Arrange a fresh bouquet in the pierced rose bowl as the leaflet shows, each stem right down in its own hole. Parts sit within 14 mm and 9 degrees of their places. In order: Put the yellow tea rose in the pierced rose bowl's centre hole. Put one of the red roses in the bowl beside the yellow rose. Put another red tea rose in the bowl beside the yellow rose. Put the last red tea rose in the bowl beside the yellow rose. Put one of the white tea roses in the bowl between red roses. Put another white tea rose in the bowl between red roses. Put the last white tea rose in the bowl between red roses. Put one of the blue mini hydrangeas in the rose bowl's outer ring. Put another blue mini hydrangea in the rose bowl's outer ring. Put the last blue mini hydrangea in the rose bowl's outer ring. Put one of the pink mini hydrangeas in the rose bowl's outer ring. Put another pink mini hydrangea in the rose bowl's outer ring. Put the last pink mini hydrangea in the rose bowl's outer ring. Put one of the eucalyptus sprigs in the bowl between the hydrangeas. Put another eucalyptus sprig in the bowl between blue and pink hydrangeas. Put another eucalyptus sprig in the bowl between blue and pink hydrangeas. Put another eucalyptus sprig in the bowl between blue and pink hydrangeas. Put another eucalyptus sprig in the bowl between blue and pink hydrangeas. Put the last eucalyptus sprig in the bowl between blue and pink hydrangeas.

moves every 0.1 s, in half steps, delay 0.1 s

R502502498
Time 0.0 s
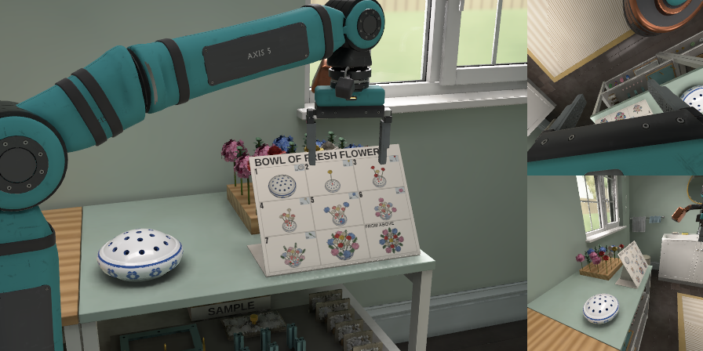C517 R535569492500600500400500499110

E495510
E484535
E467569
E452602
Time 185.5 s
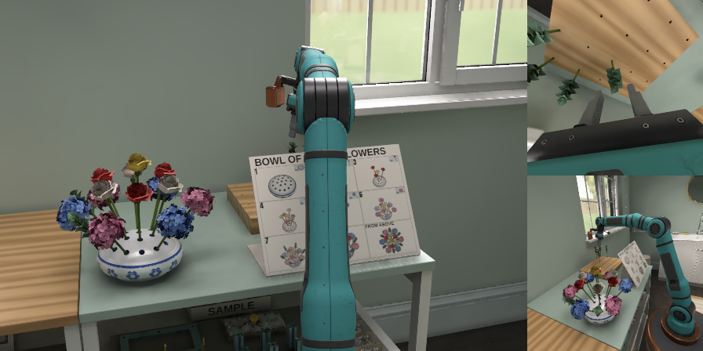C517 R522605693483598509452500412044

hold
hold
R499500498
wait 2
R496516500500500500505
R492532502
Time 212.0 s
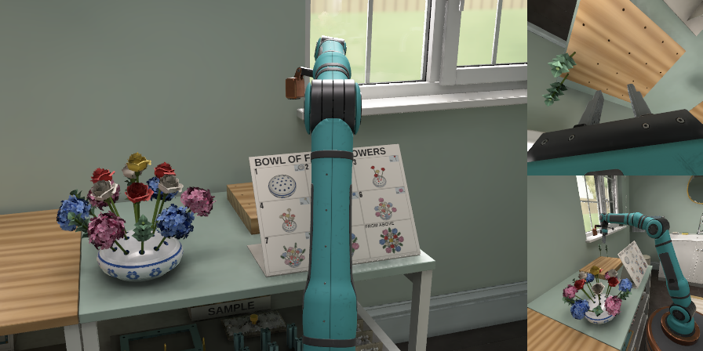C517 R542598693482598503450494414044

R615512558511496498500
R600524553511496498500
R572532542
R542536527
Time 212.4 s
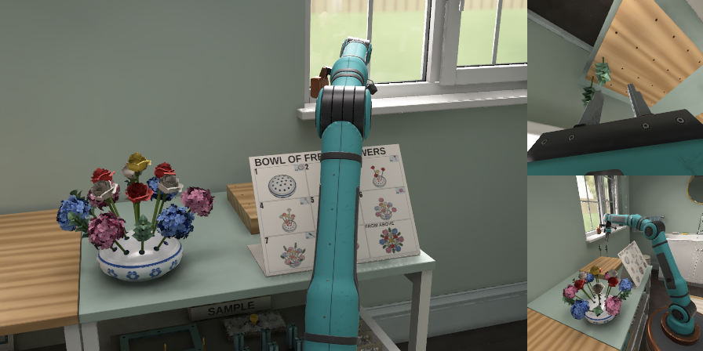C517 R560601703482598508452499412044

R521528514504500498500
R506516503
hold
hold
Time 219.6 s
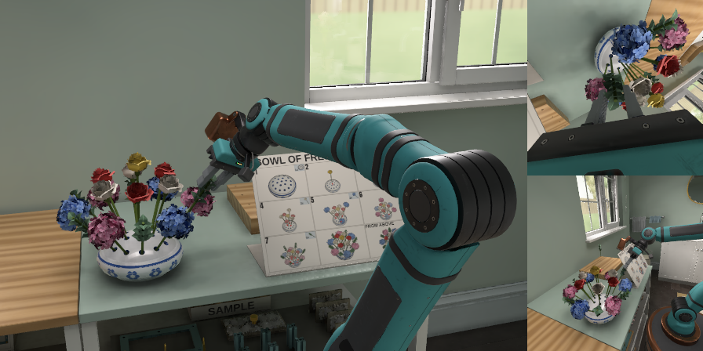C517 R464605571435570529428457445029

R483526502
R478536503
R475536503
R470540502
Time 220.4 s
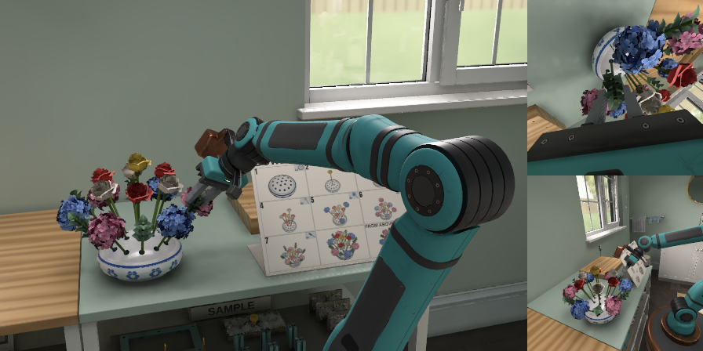C517 R456616573434569529429456445029

R487516500
hold
R495504496
hold
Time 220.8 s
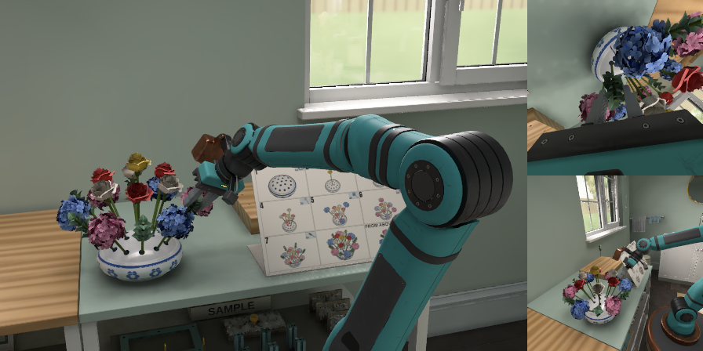C517 R454618573434569529429456445029

hold
R497504498
R497504498497498500514
hold
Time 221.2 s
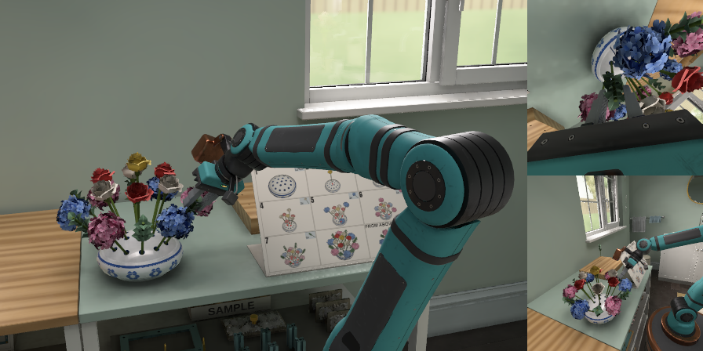C517 R454618573434569530429456445029

hold
R495504496500500500500
hold
hold
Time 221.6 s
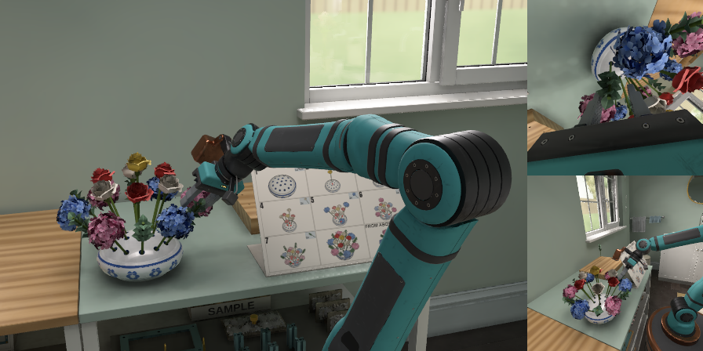C517 R454619573434569529429456445043

R501498496
R509486495
R521470493
R532452497
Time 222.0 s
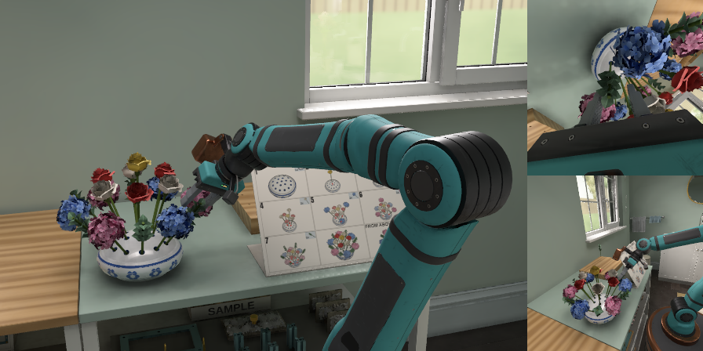C517 R456617573434569529429455445043

R541440509500504497500
R543438539499510494500
R542438570496514492500
R536446599496518489500
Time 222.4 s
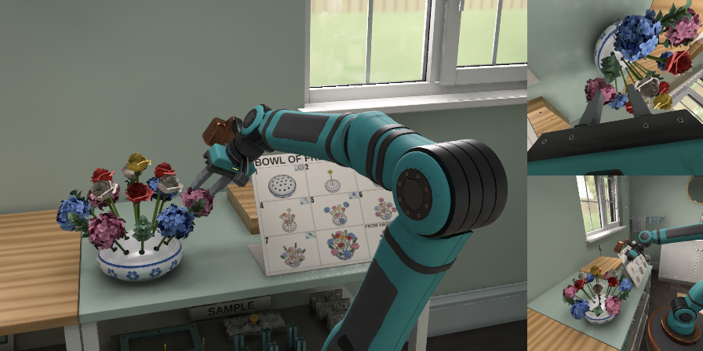C517 R463606578437571531426457448043

R535452617494522488500
R535460625496524488500
R537464629497524486500
R545472628496524486500
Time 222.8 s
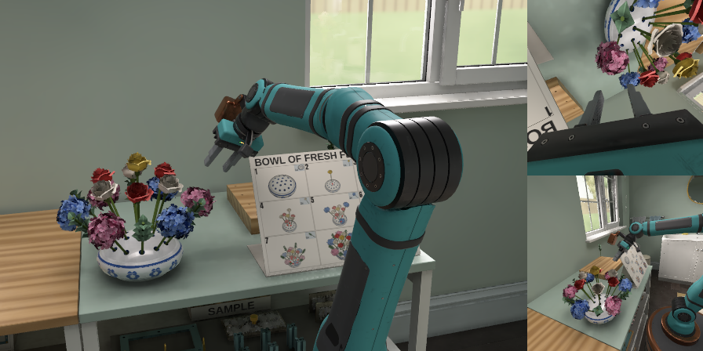C517 R469598599446576536418460460043

R553480628495524487500
R563490626497526488500
R570496624496526488500
R576500619496526488500
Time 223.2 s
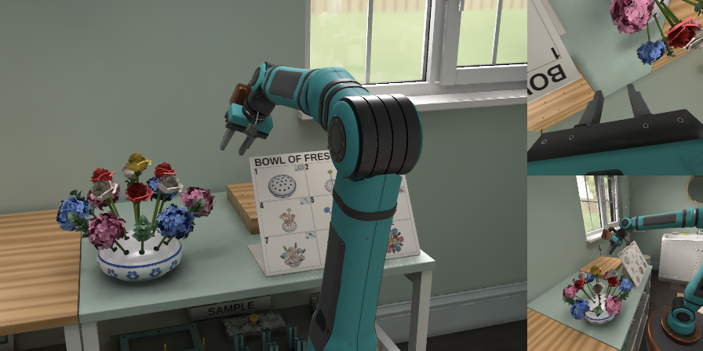C517 R479595620457581541410465473043

R578502619495526488500
R580504617497526487500
R582506617497526487500
R582506617496526487500
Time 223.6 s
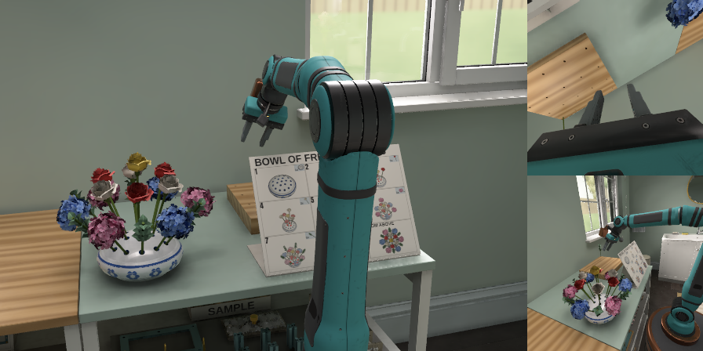C517 R493595641469584544405471488043

R582506617496526487500
R582506617497526488500
R583506616497526488500
R584504614496526488500
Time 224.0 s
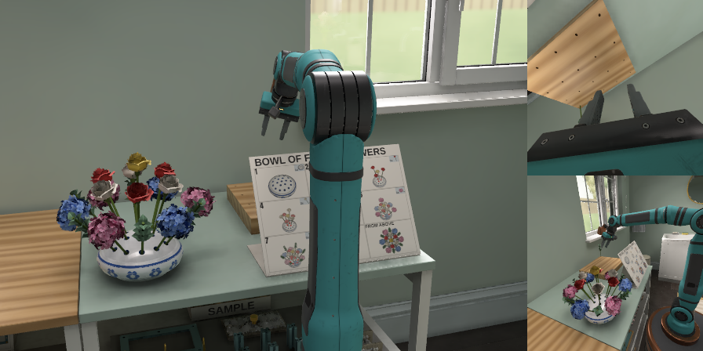C517 R505596658480587545403477501043

R582504615496526488500
R581504614495526486500
R582506616496526486500
R582506615496526486500
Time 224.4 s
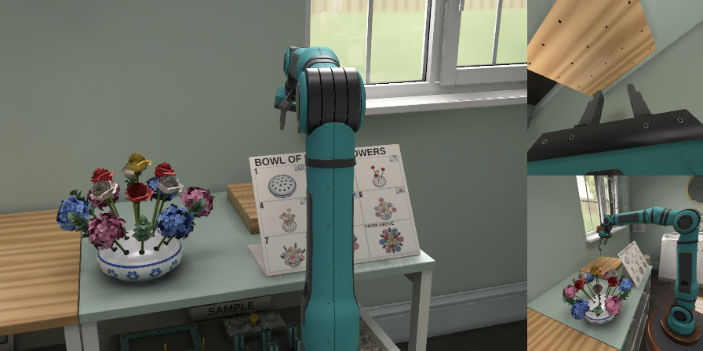C517 R521596680494590543403485519043

R581506615496526489500
R582508614495526489500
R581510613497526488500
R580512613496524487500
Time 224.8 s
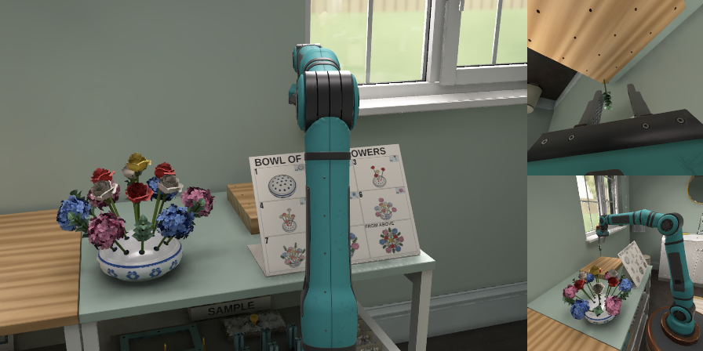C517 R535597700506591540406491533043

R580516610495524487500
R573528602497520488500
R561538589499518492500
R543538562499512494500
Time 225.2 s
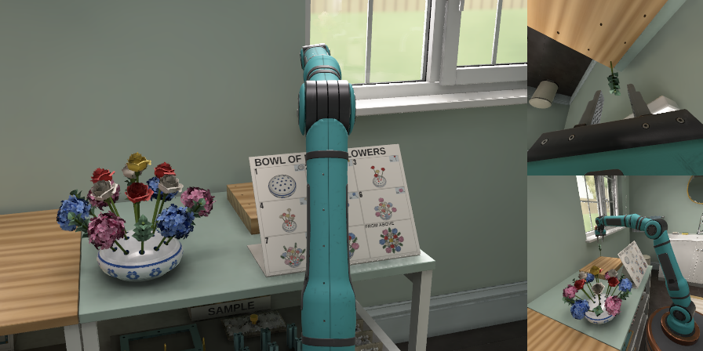C517 R548601718517592537411498545043

R526532538
R513520516
R505508504
hold
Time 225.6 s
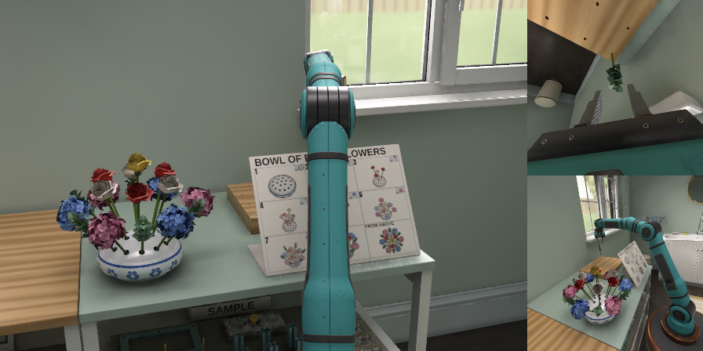C517 R551605723519591536412500548043

hold
R501514506500500500505
R505530513
R512554521
R513564525
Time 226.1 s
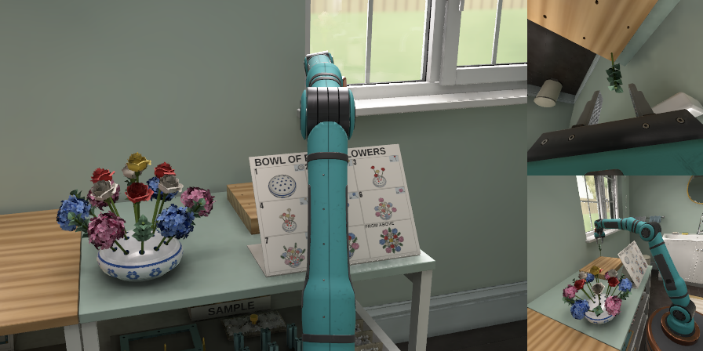C517 R552608725519591536412500548048

R514558522
R509544516
R505524509
hold
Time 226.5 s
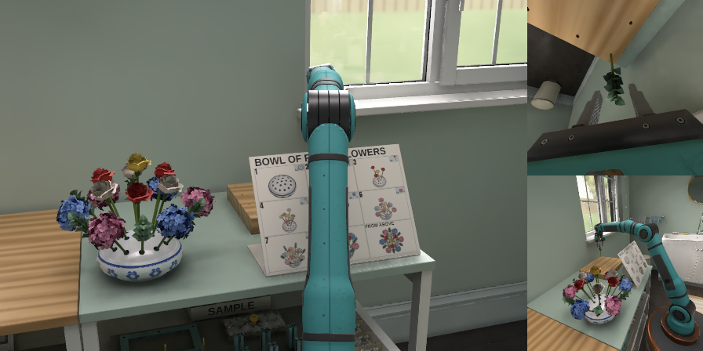C517 R554618729519592535412500548048

hold
hold
hold
R500500496502500499477
hold
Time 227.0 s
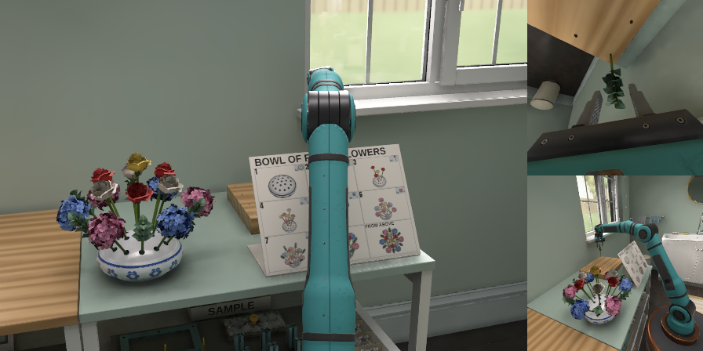C517 R554618729519591536412500548046

hold
R499500498500500500500
R499496498
R499482498
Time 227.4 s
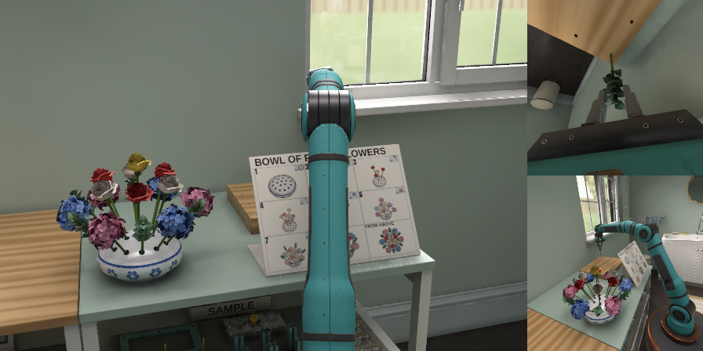C517 R554618729519591536412500548028

R499464498
R499444498
R498432496
R495426491
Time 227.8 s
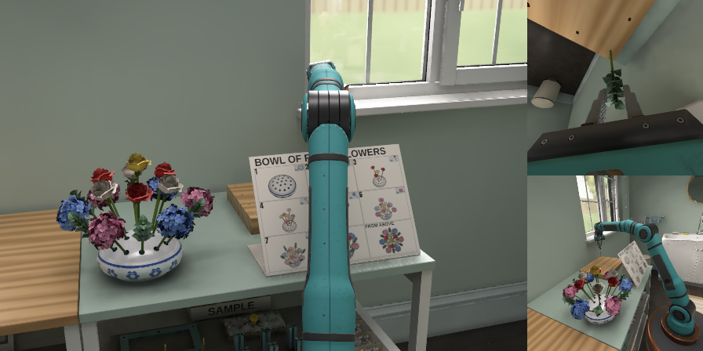C517 R554611729519591536412500548028

R486426483498498501500
R467436461496496505500
R447450440493494508500
R426466417492492511500
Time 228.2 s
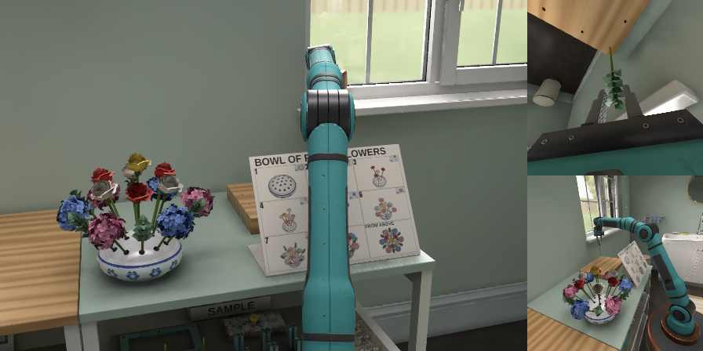C517 R549599724517592535411499546028

R413478403490492515500
R406490395489490514500
R405496393487490515500
R404500393487490515500
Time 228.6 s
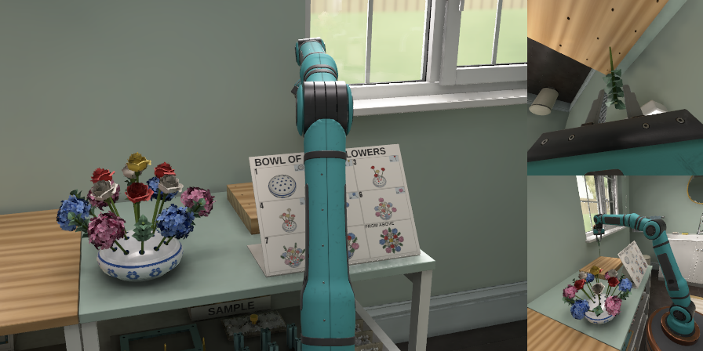C517 R534596707508595530409495542028

R404500392488490517500
R404502392488490516500
R405502391487490516500
R405502392487490516500
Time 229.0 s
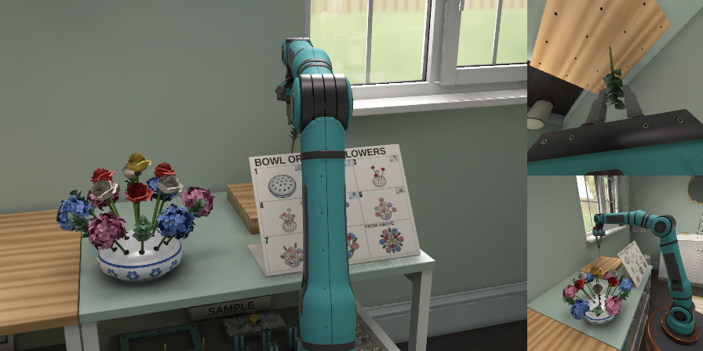C517 R518597689498597524408489537028

R405502392487490516500
R404502391487490516500
R404502393489490515500
R404502392488490515500
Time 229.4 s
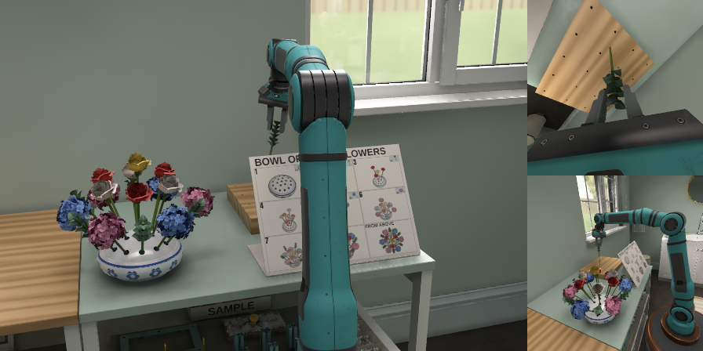C517 R502597671488598516407484532028

R403502392489488517500
R404502391487488517500
R404502392487490517500
R406502393488490516500
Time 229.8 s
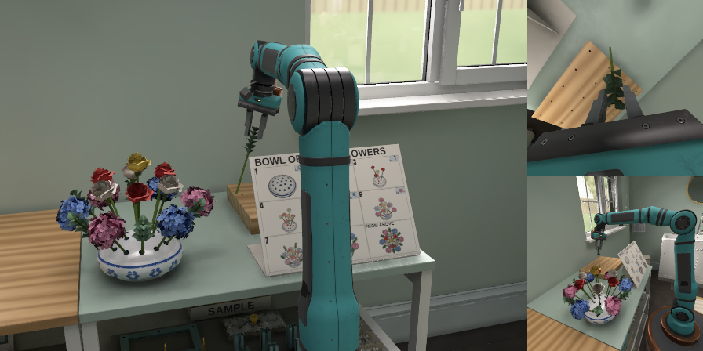C517 R485597653479597509407477528028

R405504393488490516500
R406506390488490516500
R405508391487490514500
R405512393489490513500
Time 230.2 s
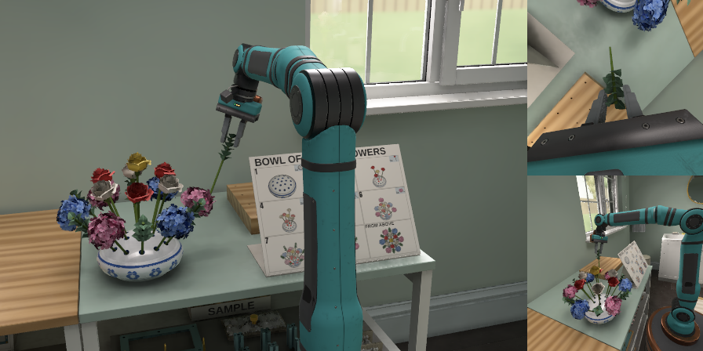C517 R469598635470595501407471524028

R407518396489490513500
R419528409491494513500
R435536425494496510500
R455536449
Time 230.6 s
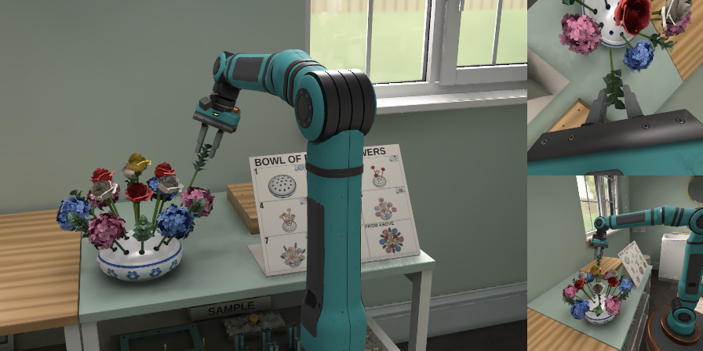C517 R455602619464593495408466522028

R472532468499498502500
R486520483
hold
hold
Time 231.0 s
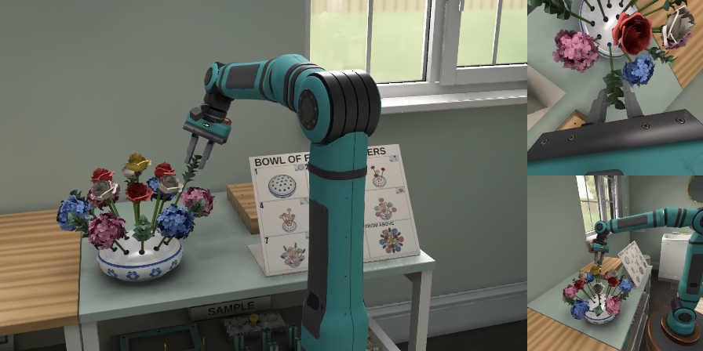C517 R451606615463593494409465521028

hold
hold
hold
R503500497
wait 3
R496512493
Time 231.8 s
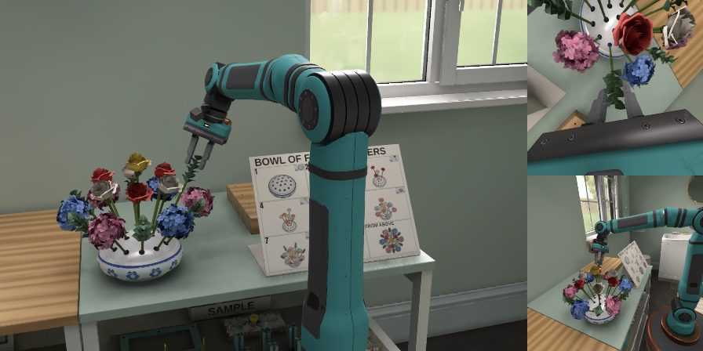C517 R451606615463593494409465521028

R493522487
R488532482
R485534481
R480540478
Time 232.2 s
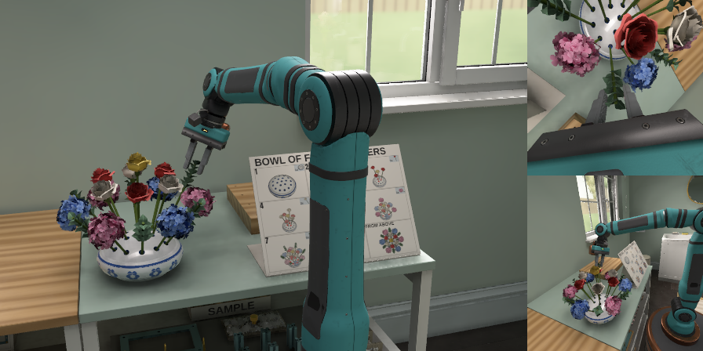C517 R450609613463593494409465521028

R478544474
R480542476
R483536479
R488524484
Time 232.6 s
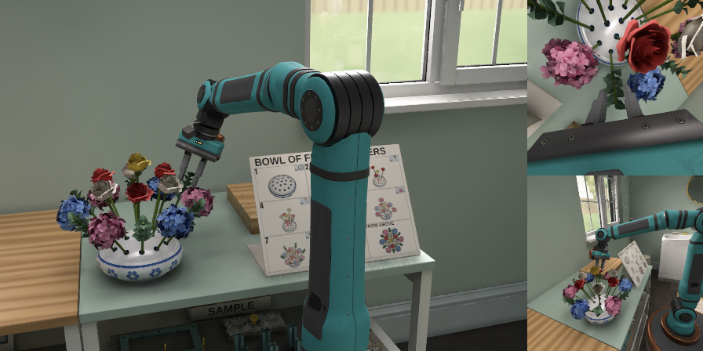C517 R446617609463593494409465521028

R493516489
R496508493
R499504496
hold
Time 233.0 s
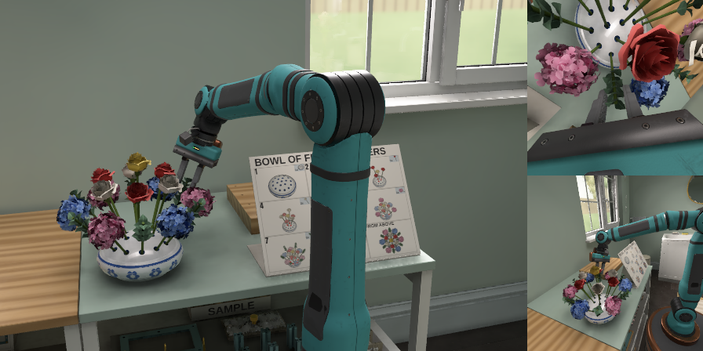C517 R445619608463593494409465521028

hold
R500502498500500500515
hold
hold
hold
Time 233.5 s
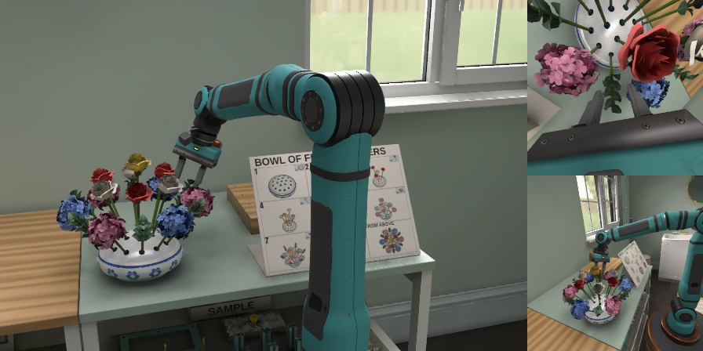C517 R445619608463593494409465521043

R504494501
R510482506
R518464514
R526444523
R531424528
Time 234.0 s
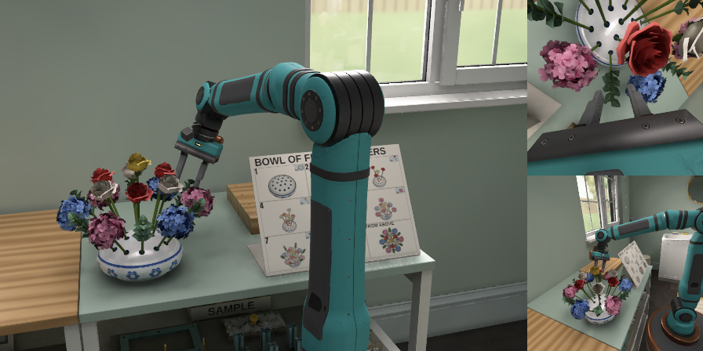C517 R447616610463593494409465521043

R532404530
R529396528
R526400525
R521420520
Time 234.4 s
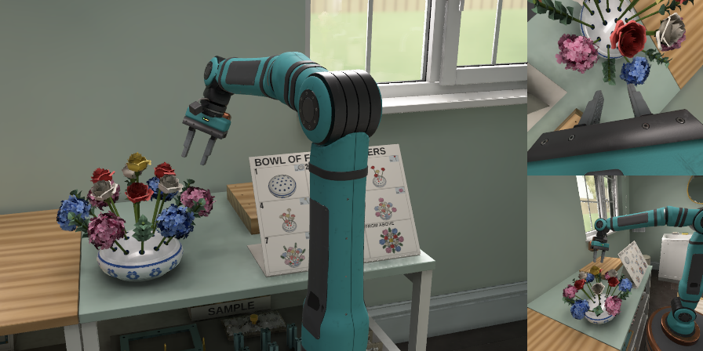C517 R452597616463593494409465521043

R518446514
R512470509
hold
hold
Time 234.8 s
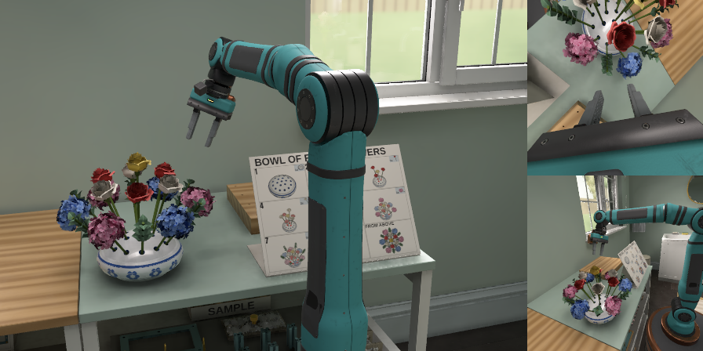C517 R454590618463593494409465521043

hold
hold
hold
hold
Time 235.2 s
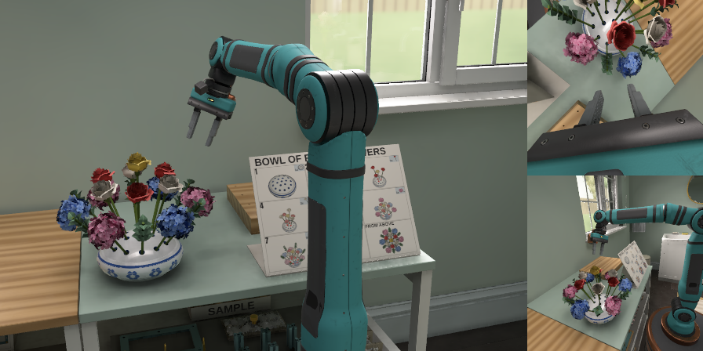C517 R455590618463593494409465521043

hold
hold
hold
hold
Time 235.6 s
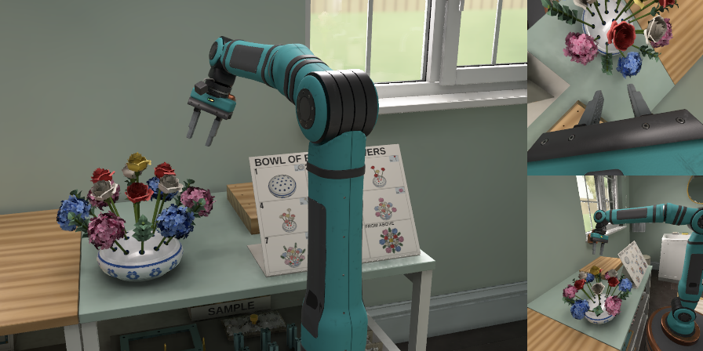C517 R455590618463593494409465521043

done
